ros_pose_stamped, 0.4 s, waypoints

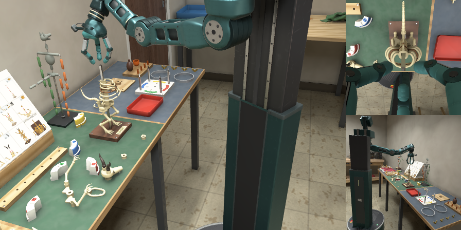R 188 -581 1128, 0 0 -100, -100 -1 0, 37, tips 0 -27 152, 23 13 153, -23 13 153. Base. Camera 753 608 1592, -53 -68 -50, -77 63 -4
pose: {position: {x: 0.1875, y: -0.5811, z: 1.1280}, orientation: {x: -0.710, y: 0.704, z: 0.000, w: 0.002}}
gripper: {position: 0.0369}
thumb: {thumb_x: 0.0000, thumb_y: -0.0270, thumb_z: 0.1523}
index: {index_x: 0.0231, index_y: 0.0133, index_z: 0.1529}
middle: {middle_x: -0.0230, middle_y: 0.0133, middle_z: 0.1526}
base: {forward: 0.0000, left: 0.0000, turn_left: 0.000}

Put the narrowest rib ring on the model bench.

pose: {position: {x: 0.1888, y: -0.5813, z: 1.0363}, orientation: {x: -0.710, y: 0.704, z: 0.000, w: 0.002}}
gripper: {position: 0.0366}
thumb: {thumb_x: 0.0000, thumb_y: -0.0271, thumb_z: 0.1523}
index: {index_x: 0.0225, index_y: 0.0132, index_z: 0.1528}
middle: {middle_x: -0.0226, middle_y: 0.0128, middle_z: 0.1526}
base: {forward: 0.0000, left: 0.0000, turn_left: 0.001}
